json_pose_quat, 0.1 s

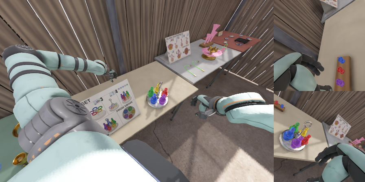R 412 -37 283, 0 0 -100, 86 51 0, 38, tips 12 14 105, 20 65 106, 6 64 105. L 408 545 173, 0 0 -100, -94 -34 0, 34, tips 13 -16 104, 20 -63 105, 5 -63 105. Base. Head 37 47. Camera 80 49 676, 51 40 -76, 59 -80 -3
{"right": {"position": [0.412, -0.037, 0.283], "rotation": [0.001, 0.493, 0.870, 0.001], "gripper": 0.038, "thumb": [0.012, 0.014, 0.105], "index": [0.020, 0.065, 0.106], "middle": [0.006, 0.064, 0.105]}, "left": {"position": [0.408, 0.545, 0.173], "rotation": [0.003, 0.818, -0.576, 0.000], "gripper": 0.034, "thumb": [0.013, -0.016, 0.104], "index": [0.020, -0.063, 0.105], "middle": [0.005, -0.063, 0.105]}, "base": [0.000, 0.000, 0.000], "head": [0.637, 0.827]}

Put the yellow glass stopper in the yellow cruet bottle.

{"right": {"thumb": [0.013, 0.014, 0.105], "index": [0.020, 0.065, 0.105]}, "left": {"position": [0.404, 0.568, 0.128], "rotation": [-0.002, 0.857, -0.516, -0.001], "index": [0.020, -0.063, 0.106], "middle": [0.005, -0.062, 0.106]}}
